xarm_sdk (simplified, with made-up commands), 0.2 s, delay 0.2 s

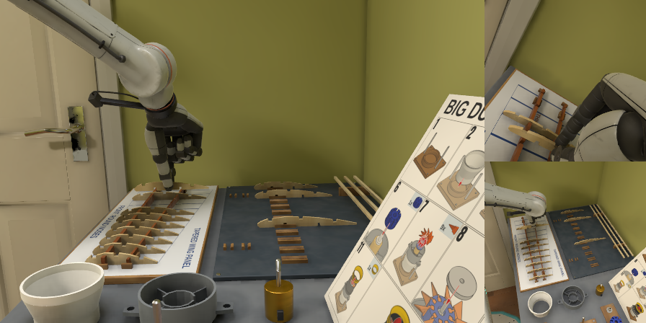R 516 340 62, 3 10 -99, 27 96 10, 0, tips 21 55 177, 23 76 178, 9 64 89, -15 61 79, -31 60 72. Base. Camera 535 -631 288, 15 97 -19, 99 -16 -3
arm.set_servo_cartesian([516.3, 340.1, 61.8, 174.1, -0.2, 164.2])
arm.set_gripper_position(0)
arm.move_thumb(21.4, 55.3, 176.8)
arm.move_index(23.2, 75.9, 178.2)
arm.move_middle(9.3, 64.1, 88.8)
arm.move_ring(-14.6, 60.9, 79.3)
arm.move_little(-31.2, 59.6, 72.4)
base.move(0.0, 0.0, 0.0)

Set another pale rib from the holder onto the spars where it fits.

arm.set_servo_cartesian([501.1, 344.9, 49.5, 174.2, -0.7, 164.4])
arm.move_thumb(22.5, 63.0, 174.6)
arm.move_index(24.5, 68.0, 176.3)
arm.move_middle(9.3, 63.6, 89.0)
arm.move_ring(-14.5, 60.8, 79.1)
arm.move_little(-30.6, 59.5, 72.5)
base.move(0.1, 0.0, 0.0)
